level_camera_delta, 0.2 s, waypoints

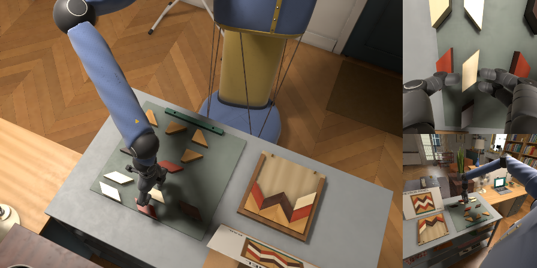R -161 1357 503, 0 100 -1, 42 1 91, 36, tips 0 -30 159, 15 28 160, -15 28 160. Camera 1411, 1 88 48, 100 -2 0

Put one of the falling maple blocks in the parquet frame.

R502500499500500500501t500500500i500500500m500500500
